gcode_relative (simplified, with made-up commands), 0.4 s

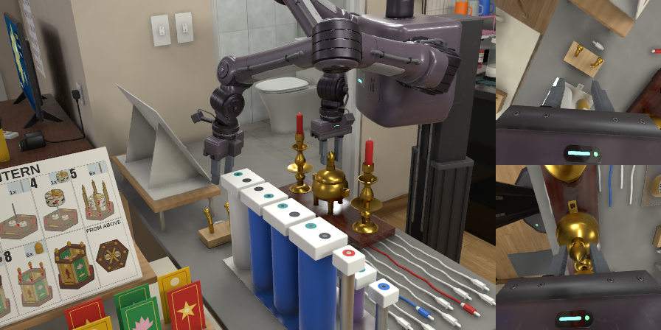R 244 13 191, 1 0 -100, 96 30 0, 37. L 567 86 211, 12 -12 -98, -71 -71 0, 44. Base. Camera 665 1242 733, -13 -91 -39, -98 17 -5

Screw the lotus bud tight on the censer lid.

T1 G91 G1 X-0.3 Y-0.5 Z-0.3 A0.0 B0.0 C35.2 S0.0
